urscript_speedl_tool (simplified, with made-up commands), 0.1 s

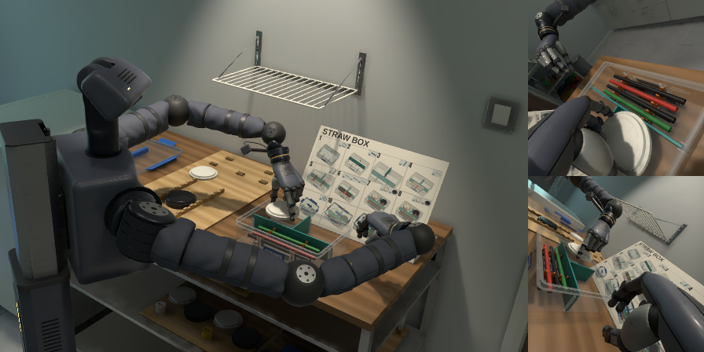R 314 789 1308, -16 87 47, -29 -50 82, 26, tips 15 26 124, 24 67 125, 6 67 125, -10 40 66, -22 39 59. L 104 819 1516, 0 100 0, -49 0 87, 66, tips 15 9 124, 15 -101 124, 7 -43 69, -10 -41 62, -21 -39 56. Base. Camera 1705, 3 43 90, 100 -6 0

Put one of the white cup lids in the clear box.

right: speedl(in_tool([0.000, 0.000, 0.000, 0.00, 0.00, 0.00]), a=5)
right: rq_move(185)
right: set_thumb([0.000, 0.000, 0.000])
right: set_index([0.000, 0.000, 0.000])
right: set_middle([0.000, 0.000, 0.000])
right: set_ring([0.000, 0.000, 0.000])
right: set_little([0.000, 0.000, 0.000])
left: speedl(in_tool([-0.007, 0.011, 0.016, 0.00, 0.00, 0.00]), a=5)
left: rq_move(119)
left: set_thumb([0.000, 0.000, 0.000])
left: set_index([0.000, 0.000, 0.000])
left: set_middle([0.000, 0.000, 0.000])
left: set_ring([0.000, 0.000, 0.000])
left: set_little([0.000, 0.000, 0.000])
set_base([0.000, 0.000, 0.00])
